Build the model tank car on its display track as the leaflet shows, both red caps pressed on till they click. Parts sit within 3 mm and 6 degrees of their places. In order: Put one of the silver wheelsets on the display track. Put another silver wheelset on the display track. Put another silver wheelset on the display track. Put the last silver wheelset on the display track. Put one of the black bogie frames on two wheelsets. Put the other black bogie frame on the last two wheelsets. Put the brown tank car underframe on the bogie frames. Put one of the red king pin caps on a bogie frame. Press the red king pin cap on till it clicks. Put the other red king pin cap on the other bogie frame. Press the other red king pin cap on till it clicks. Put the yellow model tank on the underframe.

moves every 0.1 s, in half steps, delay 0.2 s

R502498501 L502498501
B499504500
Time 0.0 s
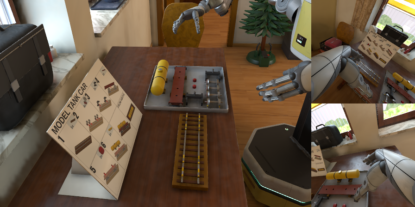C535 R535626579476564427406503533104t509490633i525612635m507613635r489613631e631582672 L581605416454557568577488563104t509510633i525388635m506387635r489387631e711576377

B495514500
B491527500
B487539500
B484549500
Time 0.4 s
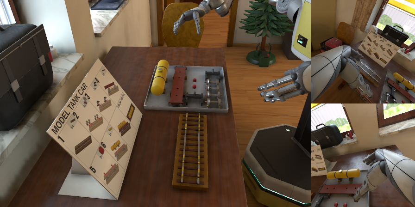C535 R536626577476564427406503533104t509490633i525612635m507613635r489613631e632582670 L582605413454557568577488563104t509510633i525388635m506387635r489387631e713576374

B482555500
B481558499
B481558499
B482553500
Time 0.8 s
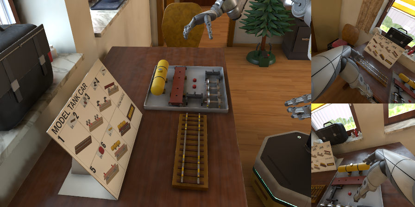C535 R550625553476564427406503533104t509490633i525612635m507613635r489613631e646582646 L596605390454557568577488563104t509510633i525388635m506387635r489387631e726576351

B485545500
B489535500
B493522500
B497509500
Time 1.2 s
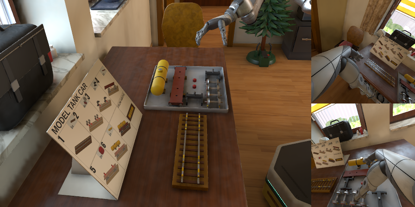C535 R560625536476564427406502534104t509490633i525612635m507613635r489613631e655582632 L606605373454557568577488562104t509510633i525388635m506387635r489387631e735576336

hold
hold
hold
hold
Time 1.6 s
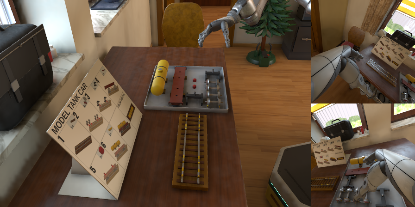C535 R561626534476564427406503534104t509490633i525612635m507613635r489613631e658582626 L607605371454557568577488562104t509510633i525388635m506387635r489387631e737576331

hold
hold
hold
hold
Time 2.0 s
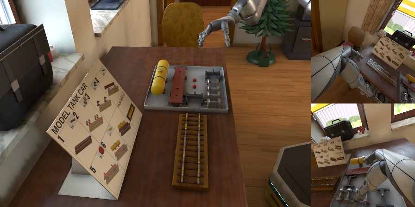C535 R562625533476564427406503533104t509490633i525612635m507613635r489613631e658582626 L607605370454557568577488563104t509510633i525388635m506387635r489387631e738576331

Ri498500500m499491500r500498500
Ri496500500m498468493r499474500
Ri493500500m499444471r499442481
Ri494500500m501450453r500438454
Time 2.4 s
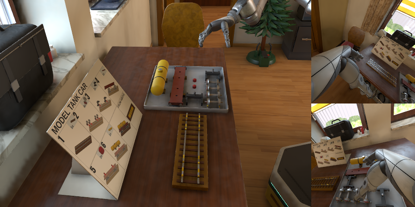C535 R562626534476564427406503533103t509490633i524612635m506606635r489611632e658582626 L607605370454557568577488563104t509510633i525388635m506387635r489387631e738576331

Rm503472456r501464447
Rr501489466
Rm500498491r501498487
Rr501499493
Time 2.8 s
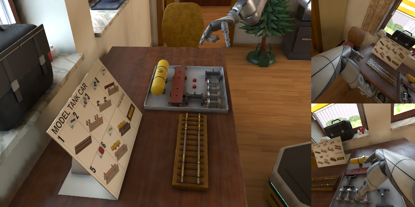C535 R562626534476564427406503533074t509490633i517612634m507548585r488544582e658582626 L607605370454557568577488563104t509510633i525388635m506387635r489387631e738576331

hold
Rr500501497
hold
hold
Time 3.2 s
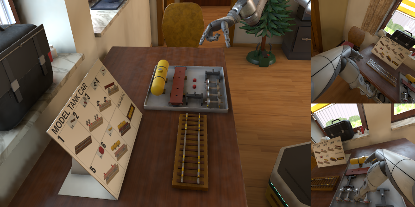C535 R562626534476564427406503533073t509490633i517612634m506547581r489544571e658582626 L607605370454557568577488563104t509510633i525388635m506387635r489387631e738576331

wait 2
R503502499500498500500t500504501i499493501
R502506494497494501500t501508501i499490501
R499518489493486502500t502510501i500488501
R498534485491480503500t502510500i500490500
R500546487493482502500t502509500i500490500
R500554492495488503500t502509500i500496500
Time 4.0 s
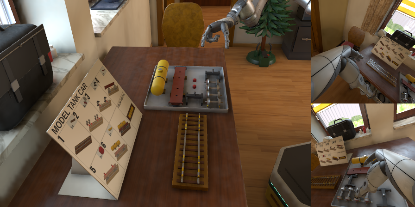C535 R562627532479562424404503528060t510498634i516601635m506547581r489544571e657584627 L607605370454557568577488563104t509510633i525388635m506387635r489387631e738576331

R502556494497494501500t501503500i500496500
R503558499t501503500
R502558501t500501500
R502558501t500510500i500490500m500500498r500500498
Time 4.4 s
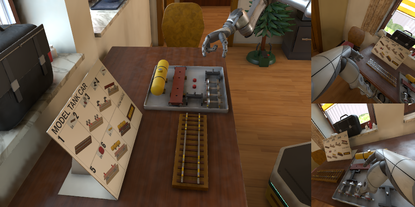C535 R561639530486559420402502519046t512508634i516593635m506547581r489544571e655596627 L607605370454557568577488563104t509510633i525388635m506387635r489387631e738576331

R502558501t500501500i499500500m500499500r500499500
R502556501t500501500i500498500r500500501
R502548501t499497500i500505500m500500501r500500501
R502538501
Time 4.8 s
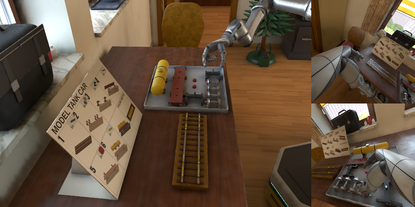C535 R562651530486559420402503519037t512514634i516586636m506547580r489543570e655609627 L607605370454557568577488563104t509510633i525388635m506387635r489387631e738576331

R502524501
R502512501
hold
hold
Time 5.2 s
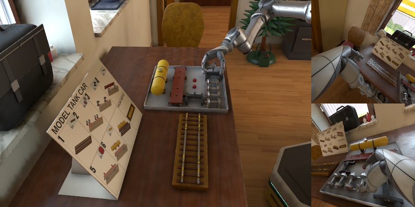C535 R562660530486559420402503519042t512511634i516591636m506547581r489543571e656618626 L607605370454557568577488563104t509510633i525388635m506387635r489387631e738576331

R502498501
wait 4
R504496501
hold
hold
hold
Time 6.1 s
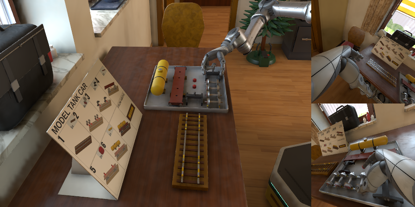C535 R562660530486559420402503519042t512511634i516591636m506547581r489543571e656617626 L607605370454557568577488563104t509510633i525388635m506387635r489387631e738576331

R501506496e495508496
R500514492e494518494
R499520489e495524494
R499524489t500499500i500499500e494528492
R501522490t500502500i500495500e494524492
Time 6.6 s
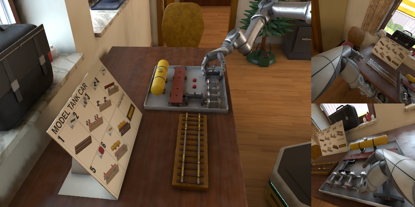C535 R562662529486559420402502519042t512511634i516591636m506547581r489543571e656619626 L607605370454557568577488563104t509510633i525388635m506387635r489387631e738576331

R501516490t501506500i500492500
R501508496t501508500i500490500
R501504498t501507500i500489500
Rt499499499i500497499
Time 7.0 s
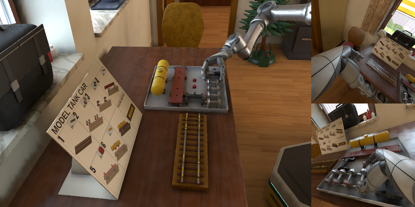C535 R561667526486559420402503519036t513514634i516585636m506547581r489543571e654624624 L607605370454557568577488563104t509510633i525388635m506387635r489387631e738576331

R502500501t500506499i501491499m500500497r500500498
Rt501514498i502486497r500500497
Rt501516498i502484497m500500496r500500497
R502498501t501518498i502481497m500500497r500500497
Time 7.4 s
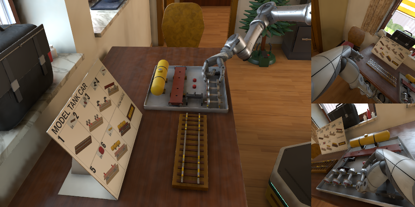C535 R561667526486559420402503519035t513514634i516583635m506547580r489543571e654625624 L607605370454557568577488563104t509510633i525388635m506387635r489387631e738576331

R502492501t501518498m500500497r500500497
R502484501t501518498m500500497r500500497
R503464499t501518497m500500497r500501497
R502446494t501518497m500500497r500501497
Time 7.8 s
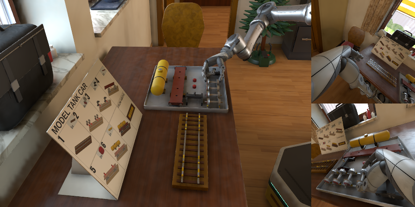C535 R561667526486559420402503519033t513515634i517581636m506547575r489544566e654623624 L607605370454557568577488563104t509510633i525388635m506387635r489387631e738576331

R495440482t501518497m500500497r500501497
R490444464t501518497m500500497r500501497
R481462440499500502500t501518497m500501497
R475480419t501518498r500501499e431536458
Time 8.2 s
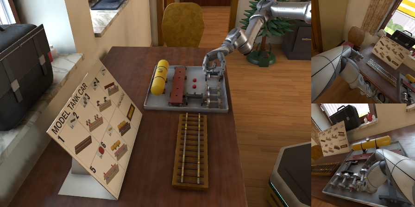C535 R560656524486559420402503519033t513515634i517581636m507547571r489545562e650616624 L607605370454557568577488563104t509510633i525388635m506387635r489387631e738576331

R473492406t501518498r500501499e423550445
R472494401498500499500t501518498e422552436
R471496399t501518497e422552428
R470498401t501518497e424548420
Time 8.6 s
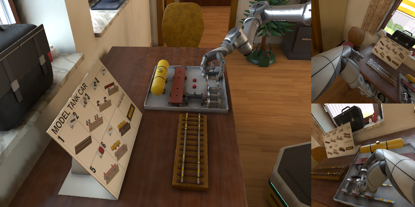C535 R555653506486558420402502519034t513515634i517581636m507548568r489546560e635626613 L607605370454557568577488563104t509510633i525388635m506387635r489387631e738576331

R471498399t501518497e428542415
R470496401t502518498e435538413
R470496401t502518498e441536408
R470498401t502518498e444528405
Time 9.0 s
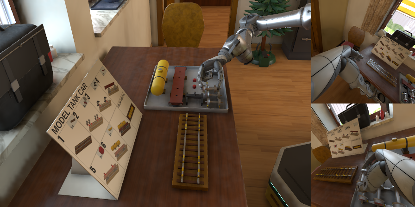C535 R549652486487558420402503518034t513515634i517581636m507548568r489546560e623633600 L607605370454557568577488563104t509510633i525388635m506387635r489387631e738576331

R470498401t502518498e450524405
R470498403497502501500t502518498e454518404
R470498403e459514401
R470496403e464510399
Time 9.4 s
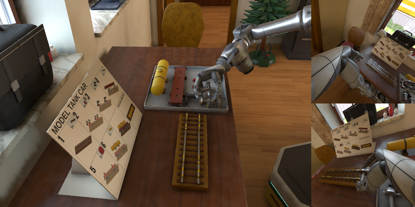C535 R542652464487558420402503518034t513515634i517581636m507548568r489546560e611639580 L607605370454557568577488563104t509510633i525388635m506387635r489387631e738576331

R470498401e469506396
R470498403e475502398
R469498404e480498397
R469498404497500501500e485494395
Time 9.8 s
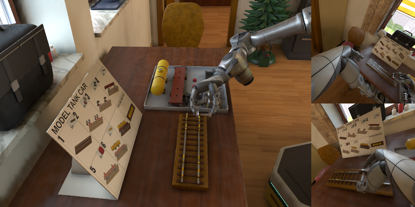C535 R535652440487557419402503518034t513515634i517581636m507548568r489546560e601640553 L607605370454557568577488563104t509510633i525388635m506387635r489387631e738576331

R469498404e490490392
R469496404e495486389
R470498403e500482385
R469498404e506476380
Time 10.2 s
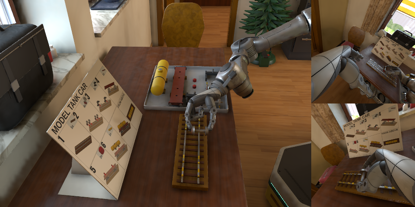C535 R528652418487557419402503518034t513515634i517581636m507548568r489546560e598637530 L607605370454557568577488563104t509510633i525388635m506387635r489387631e738576331

R469498411e513472383
R472500420e522472388
R480514442497504501500e525482407
R488526465
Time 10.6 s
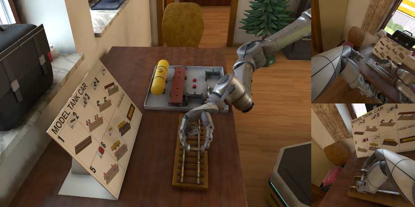C535 R521652397487557419402503517034t513515634i517581636m507548568r489546560e601631506 L607605370454557568577488563104t509510633i525388635m506387635r489387631e738576331

R493528487
R498522499
R501514504
R501504504
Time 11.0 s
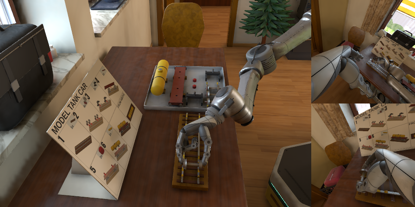C535 R519657389486556418402503519034t513515634i517581636m507548568r489546560e604631497 L607605370454557568577488563104t509510633i525388635m506387635r489387631e738576331

hold
hold
hold
hold
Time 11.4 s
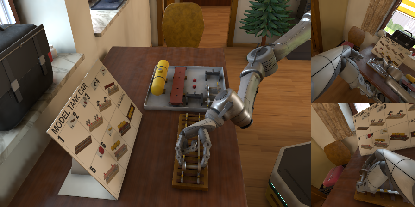C535 R519659389486556418402503519034t513515634i517581636m507548568r489546560e605632497 L607605370454557568577488563104t509510633i525388635m506387635r489387631e738576331

hold
R502496507
hold
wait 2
R501500503
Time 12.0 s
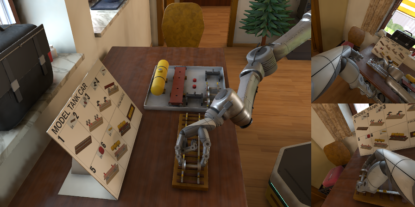C535 R518658390486556418402503519034t513515634i517581636m507548568r489546560e604632497 L607605370454557568577488563104t509510633i525388635m506387635r489387631e738576331

R499504504500502500500
R499510504
R501514503
R503512503
R503508503
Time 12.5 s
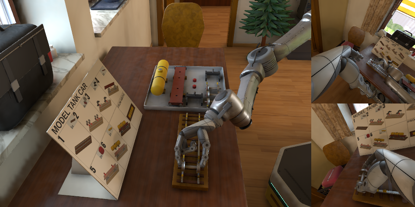C535 R518660390485556418402503520034t513515634i517581636m507548568r489546560e605633496 L607605370454557568577488563104t509510633i525388635m506387635r489387631e738576331

hold
hold
hold
hold
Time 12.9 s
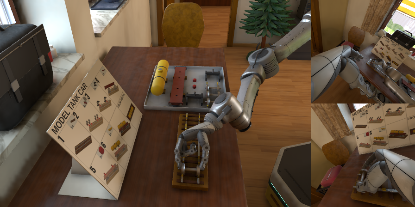C535 R518662390485556418402503520034t513515634i517581636m507548568r489546560e606634496 L607605370454557568577488563104t509510633i525388635m506387635r489387631e738576331

hold
R504496501t504518498i501483496
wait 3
Rt502509500i501491499
Rt500501500i501500500
Rt500499500i500501500
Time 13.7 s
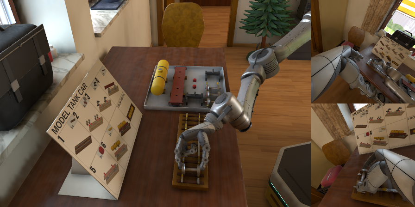C535 R518662390485556418402503520034t513515634i516581635m507548568r489546560e606634496 L607605370454557568577488563104t509510633i525388635m506387635r489387631e738576331

hold
R503488503t500499500i499500500
R503476503t500499500i500501500
R504460508t499496500i500505500m500500501r500500501
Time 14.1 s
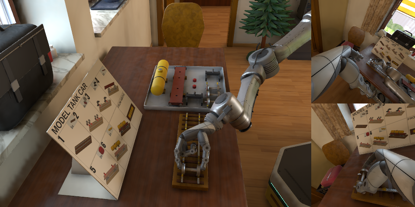C535 R518662390485556418402503520037t512513634i516583635m507548568r489546560e606634496 L607605370454557568577488563104t509510633i525388635m506387635r489387631e738576331

R505454516i500508500m500499506r500498505
R511466537t500498500m500498508r500499506e478498550
R520484557501500498500t500501500m500499508r500499506e479512573
R527494582m500500505r500499506e481526595
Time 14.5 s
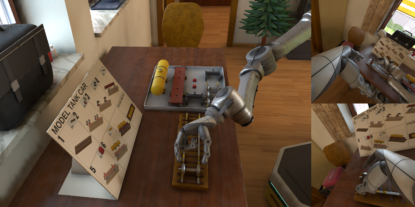C535 R519654392485556418402502520043t512509634i516589635m507547572r489545563e602632503 L607605370454557568577488562104t509510633i525388635m506387635r489387631e738576331

R531496596m500501503e487530609
R535500603500498500500i501500500m500500502r500499503e492528615
R537500604e498522613
R536500606m500500501e505518611
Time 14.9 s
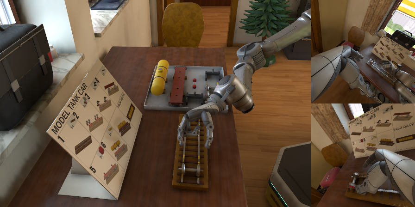C535 R524653407484556419402503521042t512510634i516591635m507547579r489544570e599637519 L607605370454557568577488562104t509510633i525388635m506387635r489387631e738576331

R534500605e510514608
R535500603503498499500e513508605
R534500605e520504605
R534500605e526500604
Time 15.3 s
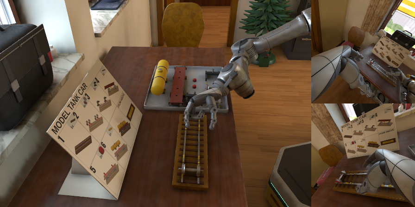C535 R531653429484556419402503521042t512510634i517591635m506547580r489543571e600641544 L607605370454557568577488562104t509510633i525388635m506387635r489387631e738576331

R534500605e531496604
R534500605500498500500e535492603
R536500606
R536498606
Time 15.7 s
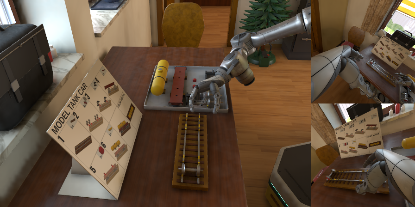C535 R539653453484557419402502521042t512510634i517591635m506547580r489543571e608641571 L607605370454557568577488562104t509510633i525388635m506387635r489387631e738576331

R534498605501498498500
R534500605e554468596
R534500605e558462596
R534500605502498501500e564460591
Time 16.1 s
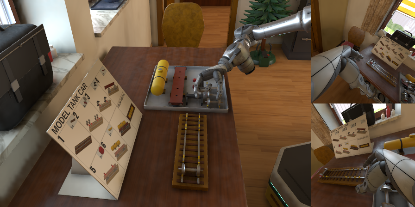C535 R546653473485558420402502520042t512510634i517591635m506547580r489543571e616639587 L607605370454557568577488562104t509510633i525388635m506387635r489387631e738576331

R534500605e568456584
R534500605e574450579
R534502601
R530516587
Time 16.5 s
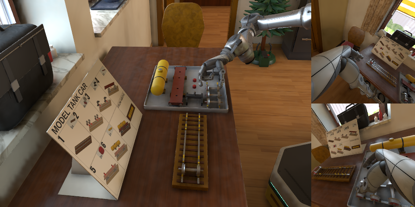C535 R553653495485559420402502520042t512510634i517591635m506547580r489543571e629631607 L607605370454557568577488562104t509510633i525388635m506387635r489387631e738576331

R525530568
R515532545
R507526523
R503514509
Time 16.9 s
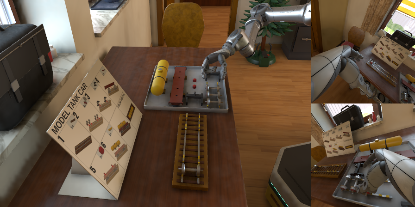C535 R559656513486559420402502519042t512510634i517591635m506547580r489543571e644624619 L607605370454557568577488563104t509510633i525388635m506387635r489387631e738576331

hold
hold
hold
hold
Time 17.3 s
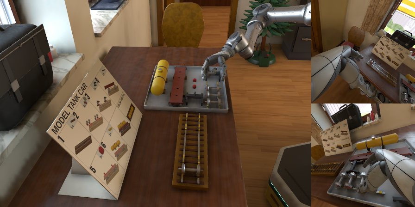C535 R560660516486558420402502519042t512510634i517591635m506547580r489543571e647625620 L607605370454557568577488563104t509510633i525388635m506387635r489387631e738576331

hold
R501500498
R499500497
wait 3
R503506499
R502514494
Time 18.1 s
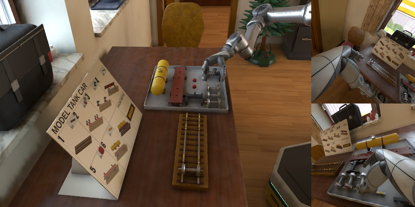C535 R559660516486558420402502519042t512510634i517591635m506547580r489543571e647626620 L607605370454557568577488563104t509510633i525388635m506387635r489387631e738576331

R500520492
R499522489t500499500i500498500
R499520489t501503500i500495500
R500516492t501506500i500492500
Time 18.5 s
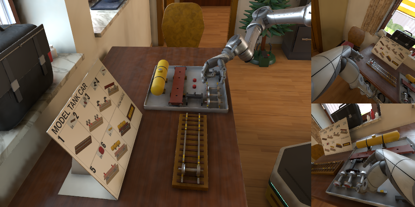C535 R559665514486559420402502519042t512510634i517591635m506547580r489543571e647630618 L607605370454557568577488563104t509510633i525388635m506387635r489387631e738576331

R501510496t502509500i500490500
Rt502509500i500489500
Rt499500500i500497500
Rt500507499i501491498m500500498r500500498
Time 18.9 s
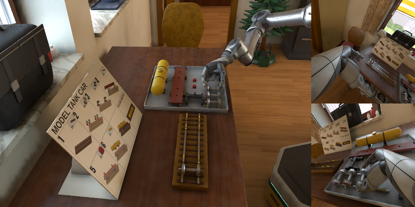C535 R559667513486558420402502519034t513515634i516584636m506547580r489543571e646633617 L607605370454557568577488563104t509510633i525388635m506387635r489387631e738576331

Rt500514498i501485497m500500496r500500497
Rt500516498i501484497r500500497
Rt501518497i502482497m500500497r500500497
R502494501t501518497i502482497m500500497r500500497
R503484499t501518498m500500497r500500497e489478503
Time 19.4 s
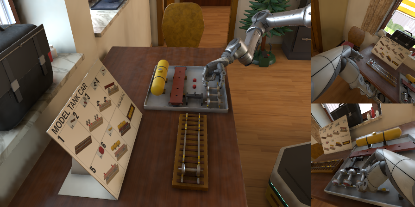C535 R559667513486558420402502519033t513515634i516582635m507547576r489543568e646633617 L607605370454557568577488563104t509510633i525388635m506387635r489387631e738576331

R501460498t501518498m500500497r500501497e484462505
R497442495t501518498m500500497r500501497e480456504
R494438479t501518498m500500497r500501497e468462494
R488446458t501518498m500500497e454480479
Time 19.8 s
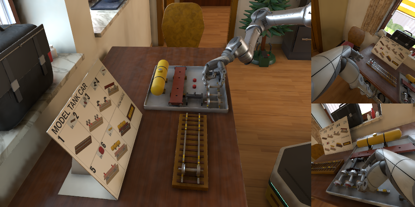C535 R559663513486558420402502519033t513515634i517582635m507547573r489544564e645629618 L607605370454557568577488563104t509510633i525388635m506387635r489387631e738576331

R477464432t501518498m500501497r500501498e438512458
R469482411t501518497
R466494401t501518497m500501499r500502499
R465496397t501518497
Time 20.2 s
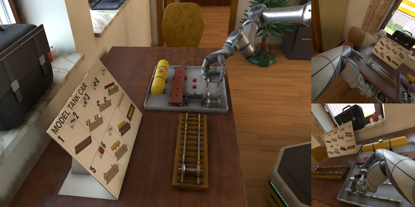C535 R556653504486558420402502519033t513515634i517582635m507547569r489545561e636626614 L607605370454557568577488563104t509510633i525388635m506387635r489387631e738576331

R466498395t501518498
R465498397497500501500t501518498e435534405
R467498398t501518498e440524404
R465498397t501518497e445520401
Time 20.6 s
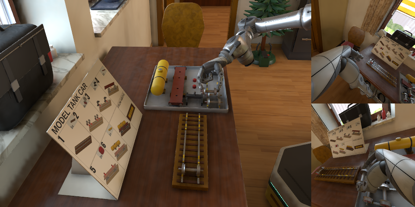C535 R548652482486558420402502519033t513515634i517582635m507548568r489547560e620635596 L607605370454557568577488563104t509510633i525388635m506387635r489387631e738576331

R465498397t501518497e450518397
R464498399t501518497e457514395
R464498399t501518498e462510394
R464498399497502501500t501518498e469508392
